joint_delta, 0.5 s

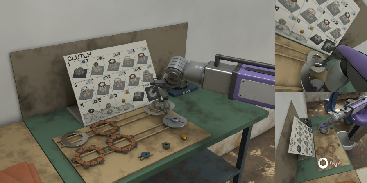R joints -34 91 69 -30 -67 54, 622 293 92, 2 0 -100, 97 -25 2, 93, tips 15 -14 120, 24 130 103, 5 95 124, -15 125 109, -32 110 93. Torso joints 638. Base. Camera -258 863 656, 80 -42 -44, -46 -89 1

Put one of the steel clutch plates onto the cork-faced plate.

R627518520546536387500t499508502i500500500m500488500r500500500l500500500 B500500500
